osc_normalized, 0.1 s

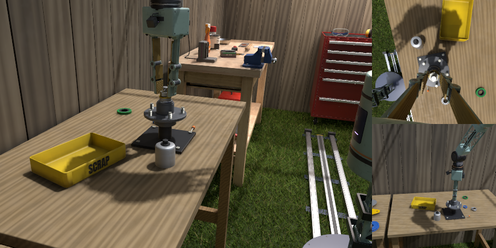R 769 258 184, 0 0 -100, 94 -34 0, 41. Base. Camera 423 1234 460, 25 -90 -36, -96 -28 3

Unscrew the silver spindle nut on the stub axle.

[0.000, 0.000, 0.000, 0.000, 0.000, 0.000, 0.99, 0.000, 0.000, 0.000]
